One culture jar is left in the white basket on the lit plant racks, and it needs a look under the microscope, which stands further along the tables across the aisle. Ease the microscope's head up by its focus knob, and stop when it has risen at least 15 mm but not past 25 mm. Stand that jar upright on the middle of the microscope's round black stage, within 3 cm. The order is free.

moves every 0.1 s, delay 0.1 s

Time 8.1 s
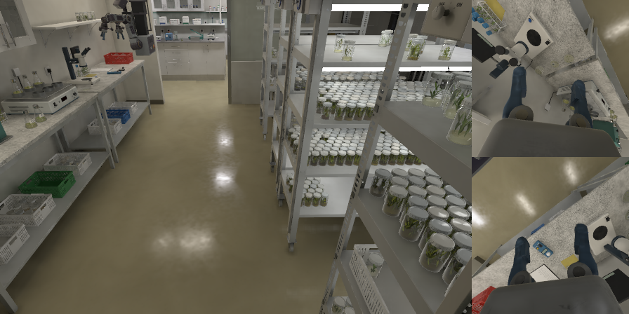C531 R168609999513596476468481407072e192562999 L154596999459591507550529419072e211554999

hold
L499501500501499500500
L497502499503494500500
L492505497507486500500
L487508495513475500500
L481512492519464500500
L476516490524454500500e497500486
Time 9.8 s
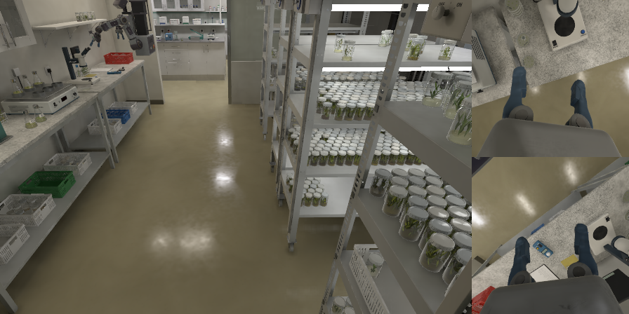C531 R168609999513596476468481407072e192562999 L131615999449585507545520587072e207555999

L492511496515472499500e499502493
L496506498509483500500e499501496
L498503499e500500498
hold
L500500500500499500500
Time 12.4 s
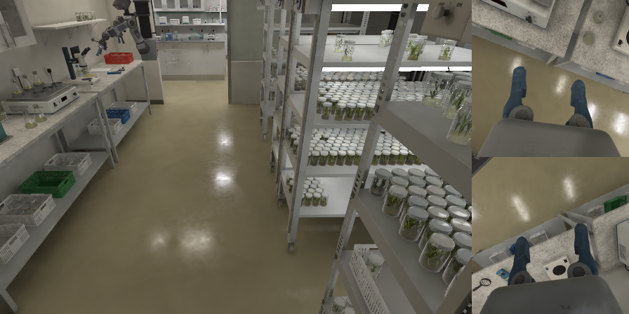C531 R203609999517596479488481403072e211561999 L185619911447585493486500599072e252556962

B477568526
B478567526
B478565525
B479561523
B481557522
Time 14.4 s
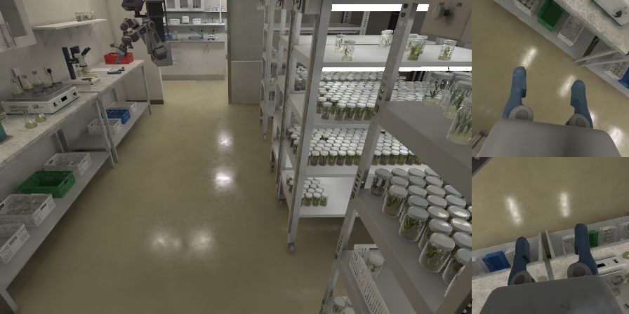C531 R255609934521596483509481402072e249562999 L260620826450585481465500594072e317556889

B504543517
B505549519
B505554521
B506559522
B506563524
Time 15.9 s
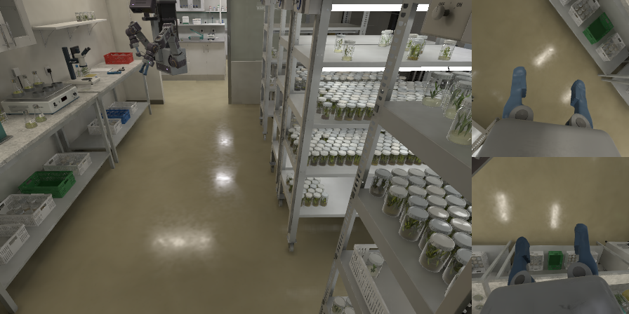C531 R309609828525596490535481408072e283561897 L343620725457585469441500581072e379556803

B506562524
B506558523
B505552521
B504547518
B504541516
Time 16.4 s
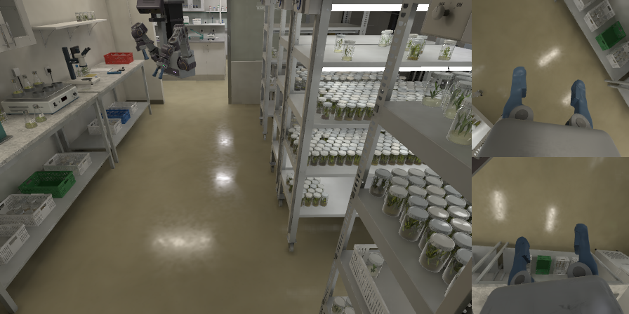C531 R332609798526596492543481412072e301561864 L374619699460585465435500576072e405556779

B504535513
B503528511
B502521508
B501514506
B501507503
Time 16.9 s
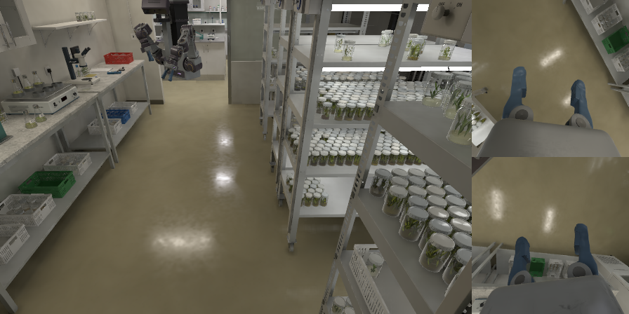C531 R344609784526596493547481414072e311561847 L391619687461585464432500573072e419556767

B502503501
B504506502
B507513506
B511520509
B515526512
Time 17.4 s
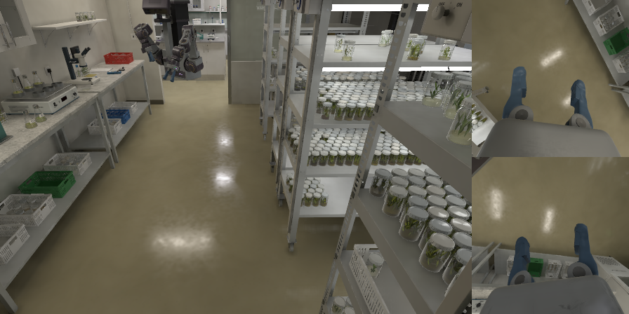C531 R347609779526596493548481414072e313562842 L395620682462585463430500572072e422556763

B519532514
B521537517
B524542519
B526547521
B529551523
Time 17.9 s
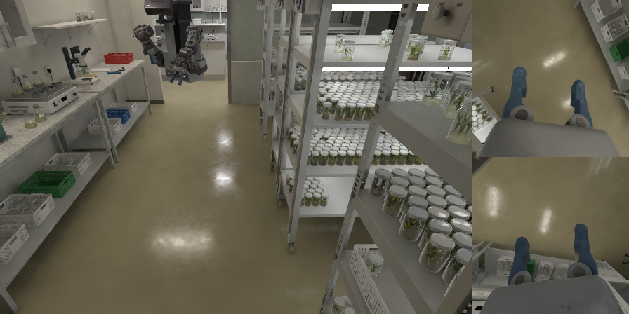C531 R357609756527596495553481417072e319562818 L411620662464585461426500568072e433556746

B531555525
B532558526
B533560527
B534562528
B535564528
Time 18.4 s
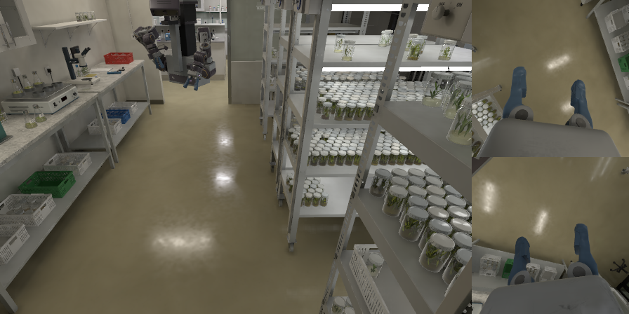C531 R377609720527596498561481423072e333562780 L440620632468585457420500560072e452556718

B536564529
B536564529
B535564529
B534563528
B534560527
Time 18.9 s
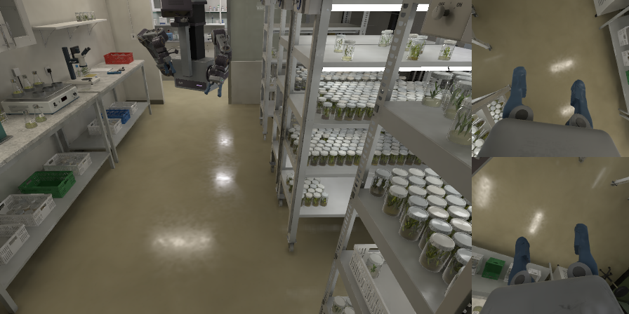C531 R403609683527596501569481430072e353562737 L475619602473585454414500551072e478556689

B532557526
B530555524
B528551523
B527547521
B524542519
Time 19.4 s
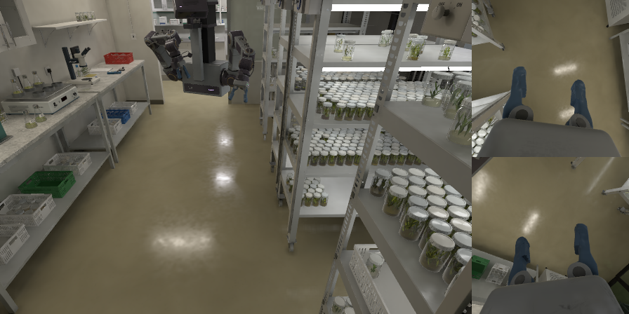C531 R429609653527596503575481436072e374561702 L508619579477585452410500543072e504556665

B521537517
B518531514
B515525511
B511520509
B508514507
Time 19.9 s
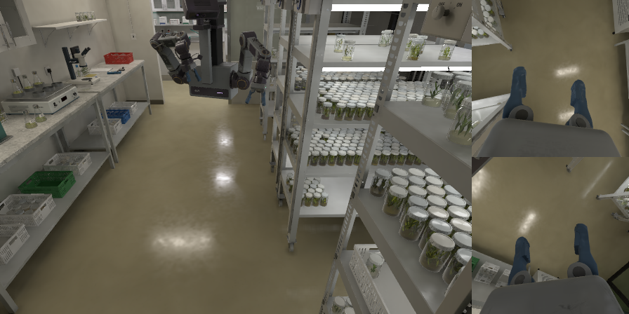C531 R445609636527596504578481440072e389561680 L528619567480585451408500538072e521556652

B504507503
B502503501
B505503502
B511507505
B517512508
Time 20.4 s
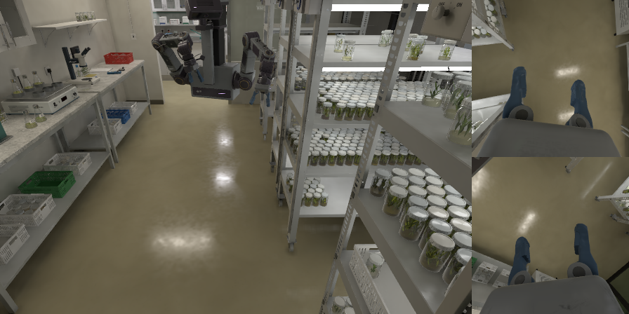C531 R448609632527596505579481441072e393562675 L532620564480585451407500537072e525556648

B523517511
B528522514
B533525516
B538528518
B542532520
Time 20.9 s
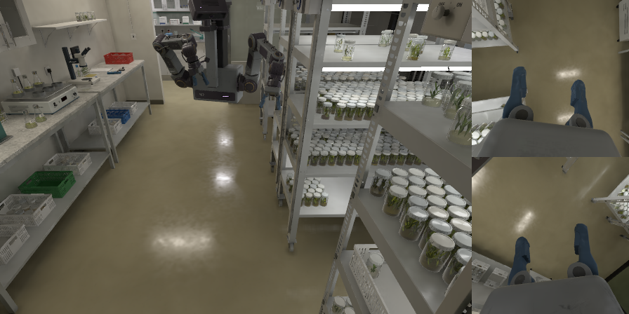C531 R458609615526596506582481445072e399562657 L545620551483585450405500532072e532556636

B546535522
B549537523
B552539525
B555542526
B556543527
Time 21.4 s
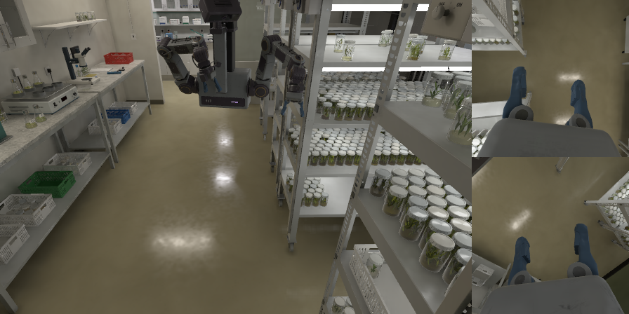C531 R477609584526596508586481453072e414562622 L569620527487585448403500524072e548556612

B557544528
B558544528
B559545528
B558545528
B557544528
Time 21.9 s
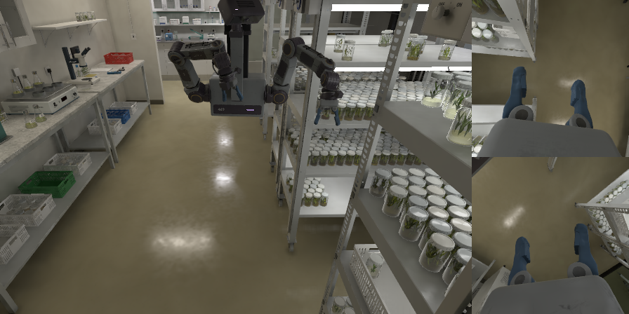C531 R503609549525596511590481462072e437562581 L600620502492585447401500514072e571556585

B555542527
B553540525
B551538524
B548536523
B544533521
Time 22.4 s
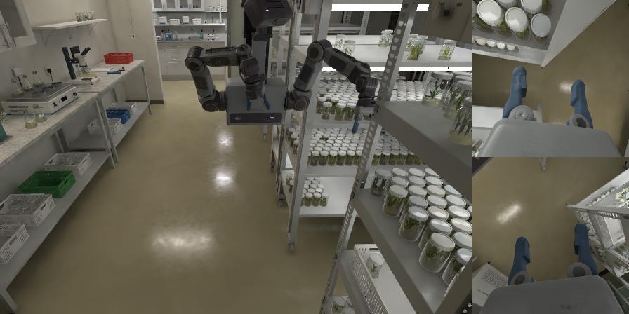C531 R531609519524596513594481471072e462562544 L632619482498585447400500504072e595556561

B539530519
B535524517
B522511515
B507501512
B498498509
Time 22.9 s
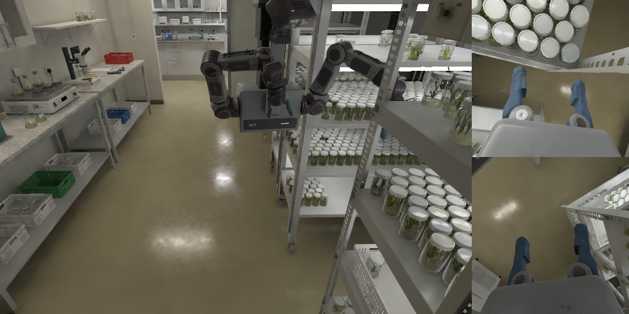C531 R548609502523596515595481477072e480562521 L652619472501585447400500498072e612556547

B498499506
B500500504
hold
hold
hold
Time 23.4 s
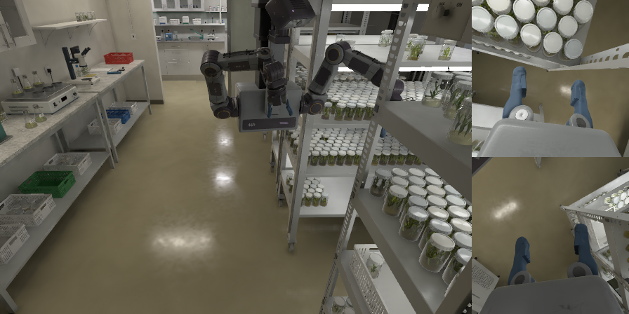C531 R548609504522596515596481478072e480562520 L652620475502585447400500496072e612556549

R500501500 L500501500
R500504500e500504500 L500504500e500504500
R500509500e500509500 L500509500e500509500
R500514500e500514501 L500514500e500514500
R500518500e500519501 L500518500e500519500
R500523500e500523500 L500523500e500523500
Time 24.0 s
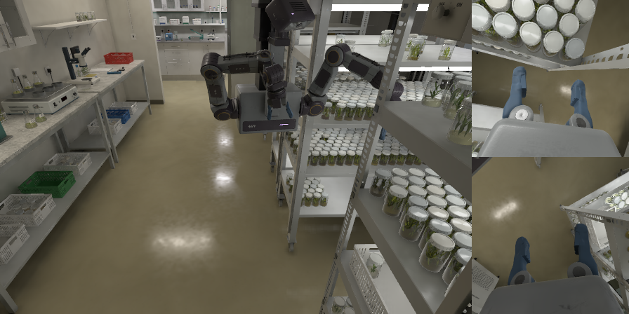C531 R548612504523596515596481478072e480564520 L652623475502585447400500496072e612558549

R500528500e500527499 L500528500e500526500
R500532500e499530497 L500532500e500528499
R500533500e498531497 L500533500e501529498
R500531500e499530498 L500531500e500529499
R500530500e499529499 L500531500e500529499
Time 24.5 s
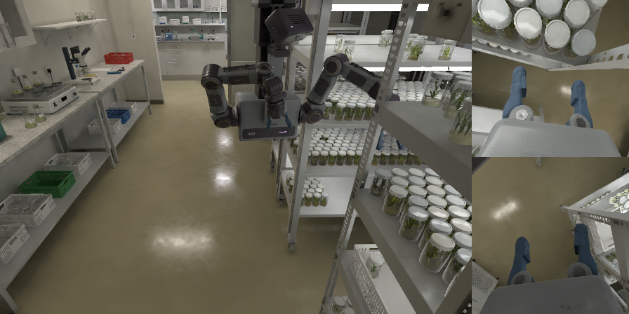C531 R548623504522596515596481478072e480574519 L652634475502585447400500496072e612568548

R500529500e500529500 L500530500e500529500
R500529500e500529500 L500529500e500529500
R500529500e500529500 L500529500e500529500
R500528500e500528501 L500528500e500529501
R500529500e500529500 L500529500e500529500
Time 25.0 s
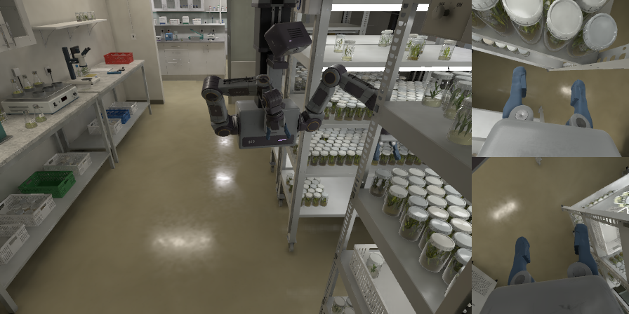C531 R548635504523596515596481478072e480586519 L652646475502585447400500496072e612580548

R500528500e500529501 L500528500e500529501
R500529500e500529500 L500529500e500529500
R500528500e500529500 L500528500e500529500
R500530500e500529499 L500530500e500529500
R500529500e500529500 L500529500e500529500
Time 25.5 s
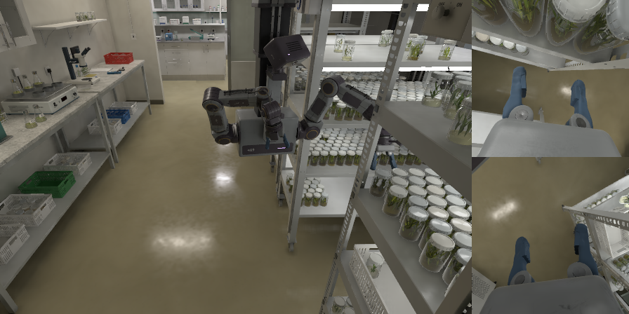C531 R548646504522596515596481478072e480597519 L652657475502585447400500496072e612591548

R500528500e500529501 L500528500e500529500
R500529500e500529500 L500529500e500529500
R500529500e500529500 L500528500e500529500
R500530500e500529500 L500529500e500529500
R500528500e500529501 L500528500e500529500
